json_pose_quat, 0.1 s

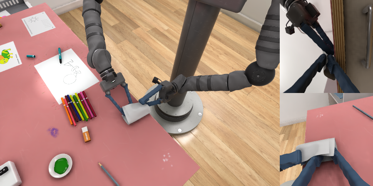R 560 -61 20, 33 78 -53, 92 -40 0, 18. L 496 -30 22, 91 -36 22, 30 18 -94, 1. Camera 842 165 696, -48 -29 -83, -53 85 1
{"right": {"position": [0.560, -0.061, 0.020], "rotation": [0.266, -0.733, -0.480, -0.402], "gripper": 0.018}, "left": {"position": [0.496, -0.030, 0.022], "rotation": [0.524, -0.274, 0.562, -0.578], "gripper": 0.001}}

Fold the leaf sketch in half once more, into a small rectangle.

{"right": {"position": [0.559, -0.063, 0.019], "rotation": [0.266, -0.734, -0.480, -0.400]}, "left": {"position": [0.496, -0.030, 0.018], "rotation": [0.521, -0.276, 0.565, -0.577], "gripper": 0.000}}
